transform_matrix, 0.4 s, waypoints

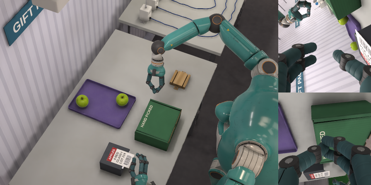R 510 -111 173, -11 38 -92, -99 1 12, 0, tips 0 -1 143, 12 3 145, -12 3 145. L 460 272 144, 44 -90 1, 50 24 -83, 26, tips 0 22 145, 12 -20 146, -12 -21 147. Base. Camera 216 1061 1763, 18 -57 -80, -94 -35 4
right matrix: -0.057 -0.993 -0.107 0.510 -0.926 0.013 0.377 -0.111 -0.372 0.121 -0.920 0.173; gripper: 0.000; thumb: 0.000 -0.001 0.143; index: 0.012 0.003 0.145; middle: -0.012 0.003 0.145
left matrix: -0.747 0.496 0.442 0.460 -0.373 0.237 -0.897 0.272 -0.550 -0.835 0.008 0.144; gripper: 0.026; thumb: 0.000 0.022 0.145; index: 0.012 -0.020 0.146; middle: -0.012 -0.021 0.147
base: 0.000 0.000 0.000

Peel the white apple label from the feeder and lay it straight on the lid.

right matrix: -0.057 -0.993 -0.107 0.510 -0.927 0.013 0.376 -0.110 -0.372 0.121 -0.920 0.173; thumb: 0.000 -0.003 0.144; index: 0.012 0.004 0.146; middle: -0.012 0.005 0.146
left matrix: -0.688 0.115 0.717 0.453 -0.713 0.079 -0.697 0.283 -0.137 -0.990 0.027 0.110; thumb: 0.000 0.022 0.146; index: 0.012 -0.021 0.146; middle: -0.012 -0.021 0.146
